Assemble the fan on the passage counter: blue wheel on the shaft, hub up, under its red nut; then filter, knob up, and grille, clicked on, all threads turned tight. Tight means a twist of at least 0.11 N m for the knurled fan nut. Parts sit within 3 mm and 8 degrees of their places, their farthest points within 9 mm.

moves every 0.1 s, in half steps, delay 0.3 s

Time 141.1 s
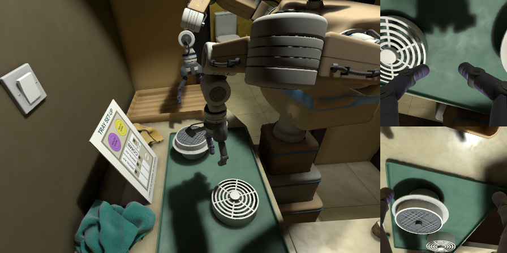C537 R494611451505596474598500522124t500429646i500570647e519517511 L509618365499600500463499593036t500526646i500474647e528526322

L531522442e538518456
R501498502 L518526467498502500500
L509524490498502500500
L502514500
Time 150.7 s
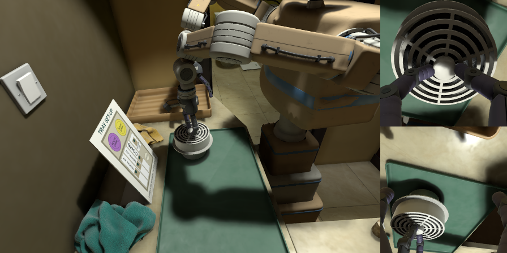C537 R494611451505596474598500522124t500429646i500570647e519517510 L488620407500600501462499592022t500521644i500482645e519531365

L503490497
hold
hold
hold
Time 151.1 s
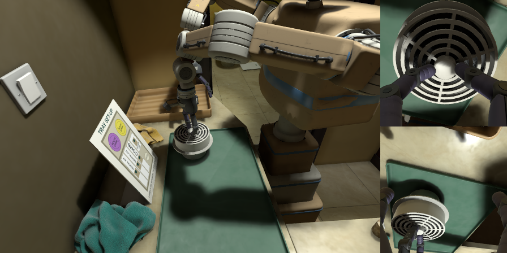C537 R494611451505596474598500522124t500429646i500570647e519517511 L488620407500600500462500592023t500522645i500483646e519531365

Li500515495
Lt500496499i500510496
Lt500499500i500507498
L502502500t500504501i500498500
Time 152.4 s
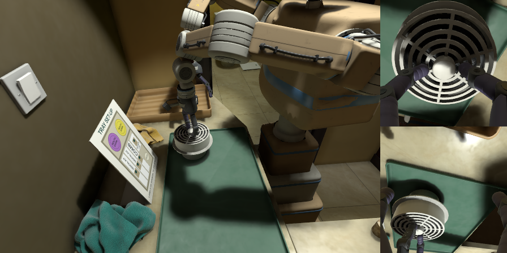C537 R494611451505596474598500522124t500429646i500570647e519517511 L488620407500600499462501592036t500527646i500474647e519531366

Lt500495500i500501500
Lt500496498i500506498
Lt500491497i500514496
Lt500487495i500521493
Lt500486495i500522492
hold
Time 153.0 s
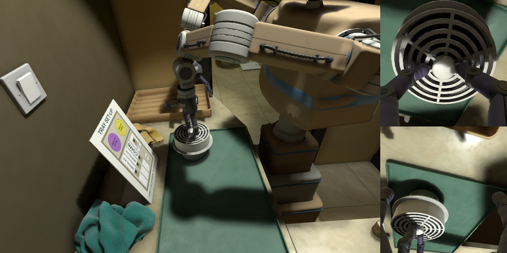C537 R494611451505596474598500522124t500429646i500570647e519517511 L488620407500600500462500592033t500524646i500474647e519531366

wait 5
L503496497
hold
L502494499
hold
hold
L502496499502496500500t500487495i500520493
L502496499500492500500t500492497i500513496
L505494497500490500500t500500499i500503499
L504490499500490502500t500504500i500498500
L504474499t500505500i500497500
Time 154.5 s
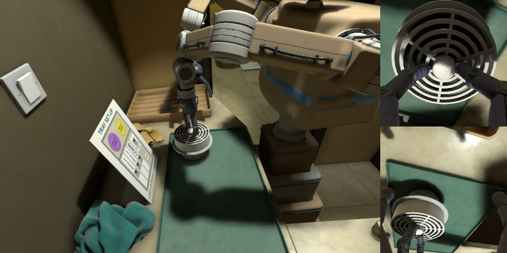C537 R494611451505596474598500522124t500429646i500570647e519517511 L488620407500600500460500592033t500524646i500475647e519531366

L506462493t500507500i500494500
L510456469t500514500i500485500e507468471
L516458442e507464444
L521462421
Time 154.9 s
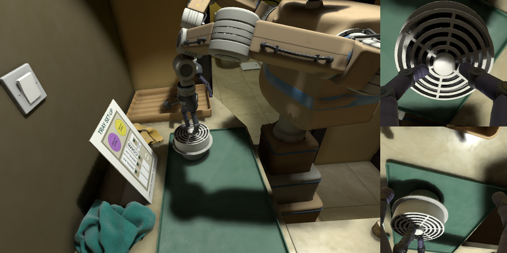C537 R494611451505596474598500522124t500429646i500570647e519517511 L489616406499600499455500589040t500529646i500472647e520528365

L522468409t500503500e517468414
L523472407500500498500e524466417
L522474419e525472432
L519478439
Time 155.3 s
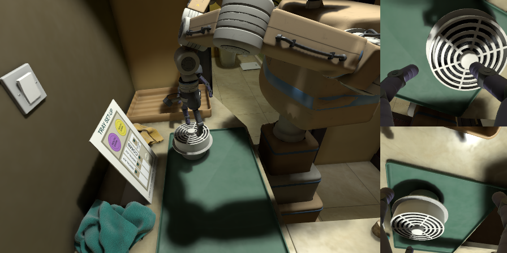C537 R494611451505596474598500522124t500429646i500570647e519517511 L491608393499600500455500589064t500541646i500460647e521522354

L514486460
L507492481
L503496495
hold
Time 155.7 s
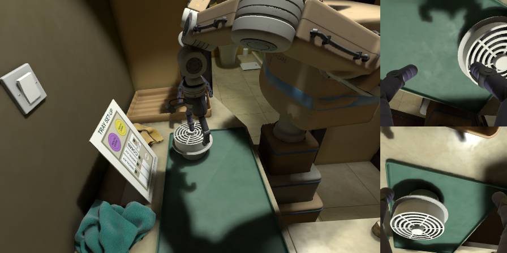C537 R494611451505596474598500522124t500429646i500570647e519517511 L495604377500600500455500589065t500541646i500459647e527516336

hold
hold
hold
L501498502
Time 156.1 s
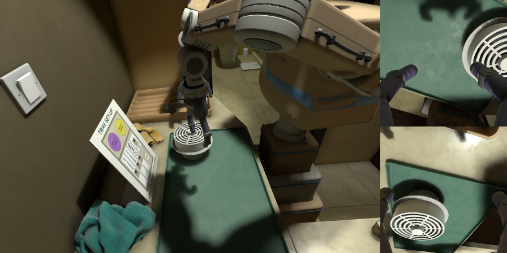C537 R494611451505596474598500522124t500429646i500570647e519517511 L495604376500600500455500589065t500541646i500459647e528515335

hold
hold
hold
hold
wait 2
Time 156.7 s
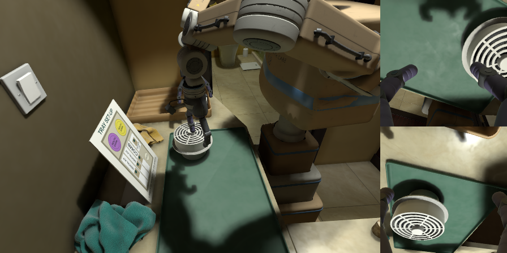C537 R494611451505596474598500522124t500429646i500570647e519517511 L495604377500600500455500589065t500541646i500459647e527515336

hold
hold
hold
hold
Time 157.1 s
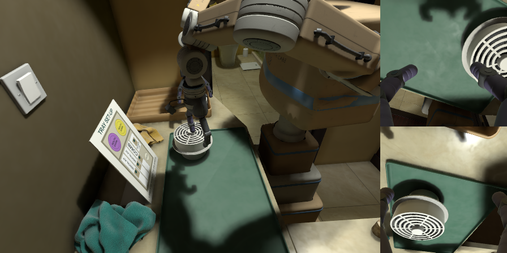C537 R494611451505596474598500522124t500429646i500570647e519517511 L495604377500600500455500589065t500541646i500459647e527515336

hold
hold
hold
hold
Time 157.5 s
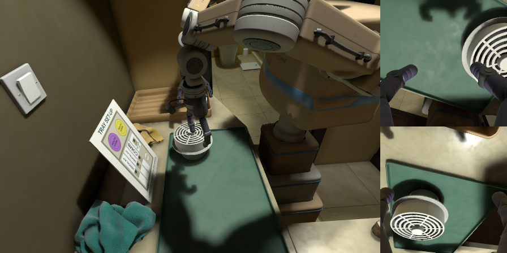C537 R494611451505596474598500522124t500429646i500570647e519517511 L495604377500600500455500589065t500541646i500459647e527515336

done
